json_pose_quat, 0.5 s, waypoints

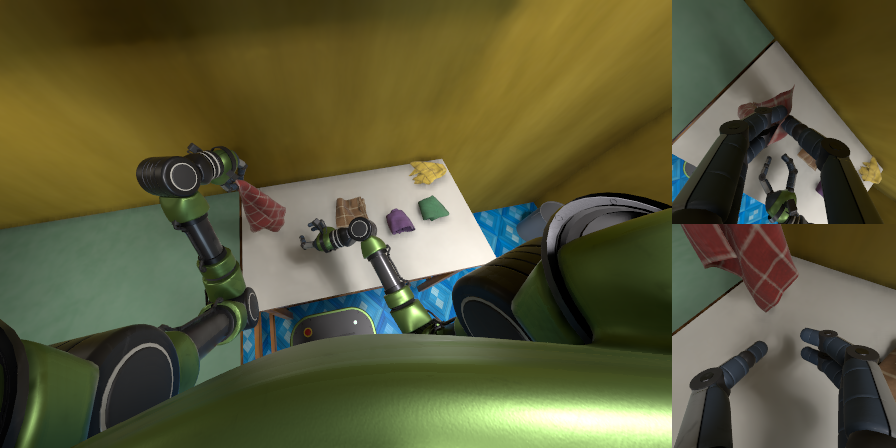R 451 24 109, 60 53 -60, 66 -75 0, 36, tips 0 -27 145, 12 26 146, -12 26 146. L 546 185 341, 41 0 -91, 61 -75 27, 0, tips 0 5 147, 12 -5 148, -12 -5 147. Base. Head -11 63. Camera 94 -12 853, 45 -9 -89, -19 -98 0
{"right": {"position": [0.451, 0.024, 0.109], "rotation": [0.158, -0.838, -0.314, -0.417], "gripper": 0.036, "thumb": [0.000, -0.027, 0.145], "index": [0.012, 0.026, 0.146], "middle": [-0.012, 0.026, 0.146]}, "left": {"position": [0.546, 0.185, 0.341], "rotation": [0.073, 0.914, 0.349, 0.196], "gripper": 0.000, "thumb": [0.000, 0.005, 0.147], "index": [0.012, -0.005, 0.148], "middle": [-0.012, -0.005, 0.147]}, "base": [0.000, 0.000, 0.000], "head": [-0.192, 1.098]}

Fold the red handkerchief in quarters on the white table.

{"right": {"position": [0.448, 0.028, 0.106], "rotation": [0.164, -0.833, -0.317, -0.422]}, "left": {"position": [0.540, 0.183, 0.347], "rotation": [0.068, 0.914, 0.352, 0.191], "thumb": [0.000, -0.009, 0.140], "index": [0.012, 0.008, 0.143], "middle": [-0.012, 0.004, 0.143]}, "head": [-0.193, 1.098]}
